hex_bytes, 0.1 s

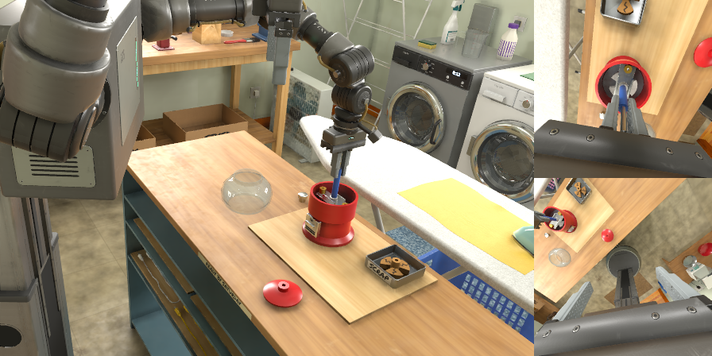R 35 248 824, 0 100 0, 7 0 -100, 110. L 238 627 1186, 0 100 0, -83 0 -56, 15. Base. Camera 828, 4 49 87, 100 -8 0

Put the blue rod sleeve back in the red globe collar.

800800800800800800000800800800800800800ABE800800800
